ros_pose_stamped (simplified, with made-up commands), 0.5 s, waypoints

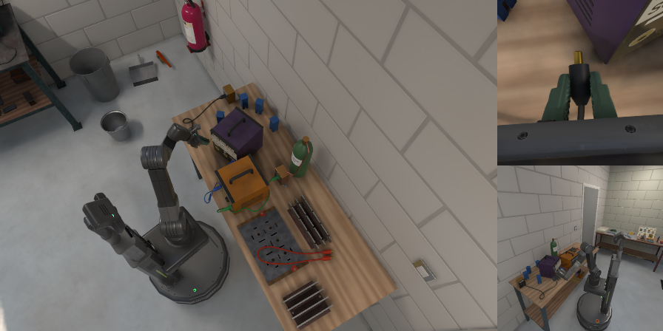R 488 283 56, 56 -23 -80, -32 -95 5, 20. Base. Camera 32 -669 1793, 28 35 -90, 75 -66 -2
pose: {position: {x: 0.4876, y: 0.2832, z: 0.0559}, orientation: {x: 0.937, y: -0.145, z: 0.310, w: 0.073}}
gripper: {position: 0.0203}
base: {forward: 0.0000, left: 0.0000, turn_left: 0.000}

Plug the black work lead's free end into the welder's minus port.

pose: {position: {x: 0.4766, y: 0.2666, z: 0.0609}, orientation: {x: 0.946, y: 0.086, z: 0.314, w: 0.003}}
gripper: {position: 0.0001}
base: {forward: 0.0002, left: -0.0001, turn_left: 0.000}
